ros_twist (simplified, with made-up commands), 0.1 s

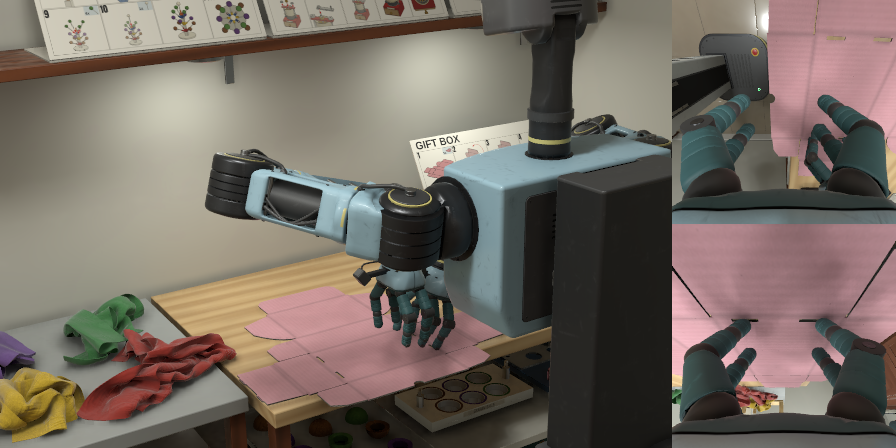R 421 -26 24, 1 41 -91, -100 1 0, 66, tips 18 -42 131, 19 41 131, -19 41 131, -19 -41 131. L 313 84 107, 1 0 -100, 100 -1 1, 69, tips 19 43 131, 19 -43 131, -19 -43 131, -19 43 131. Base. Camera -972 952 827, 82 -47 -32, -51 -86 -3

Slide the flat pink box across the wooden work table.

right_twist: {linear: {x: 0.073, y: 0.008, z: 0.049}, angular: {x: 0.01, y: 0.01, z: -0.08}}
right_gripper: {position: 0.064}
right_thumb: {thumb_x: 0.000, thumb_y: 0.000, thumb_z: 0.000}
right_index: {index_x: 0.000, index_y: 0.010, index_z: -0.001}
right_middle: {middle_x: 0.000, middle_y: 0.000, middle_z: 0.000}
right_ring: {ring_x: 0.000, ring_y: 0.000, ring_z: 0.000}
left_twist: {linear: {x: 0.010, y: 0.002, z: -0.187}, angular: {x: -0.01, y: -0.49, z: -0.10}}
left_gripper: {position: 0.070}
left_thumb: {thumb_x: 0.000, thumb_y: 0.000, thumb_z: 0.000}
left_index: {index_x: 0.000, index_y: 0.000, index_z: 0.000}
left_middle: {middle_x: 0.000, middle_y: 0.000, middle_z: 0.000}
left_ring: {ring_x: 0.000, ring_y: 0.000, ring_z: 0.000}
cmd_vel: {linear: {x: 0.000, y: 0.000}, angular: {z: 0.00}}
